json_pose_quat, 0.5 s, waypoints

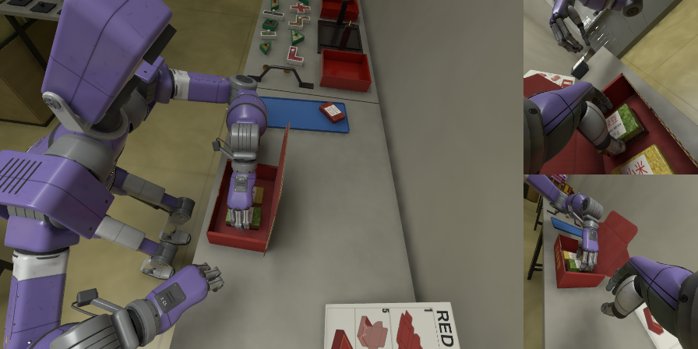R 404 -264 950, 17 22 -96, 60 75 27, 25, tips 15 27 125, 21 67 125, 4 67 125, -13 67 121. L 436 -38 847, 12 -3 -99, -4 100 -3, 68, tips 15 -5 125, 21 -88 125, 4 -88 126, -12 -88 122. Base. Camera 515 -350 1528, -5 55 -83, 98 18 6
{"right": {"position": [0.404, -0.264, 0.950], "rotation": [0.044, 0.328, 0.934, 0.131], "gripper": 0.025, "thumb": [0.015, 0.027, 0.125], "index": [0.021, 0.067, 0.125], "middle": [0.004, 0.067, 0.125], "ring": [-0.013, 0.067, 0.121]}, "left": {"position": [0.436, -0.038, 0.847], "rotation": [0.061, -0.019, 0.998, -0.016], "gripper": 0.068, "thumb": [0.015, -0.005, 0.125], "index": [0.021, -0.088, 0.125], "middle": [0.004, -0.088, 0.126], "ring": [-0.012, -0.088, 0.122]}, "base": [0.000, 0.000, 0.000]}

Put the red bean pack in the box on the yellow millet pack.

{"right": {"position": [0.403, -0.264, 0.950], "thumb": [0.015, 0.026, 0.125]}, "left": {"position": [0.435, 0.042, 0.896], "rotation": [0.065, -0.144, 0.987, -0.008], "thumb": [0.015, -0.006, 0.125], "middle": [0.004, -0.089, 0.126]}}
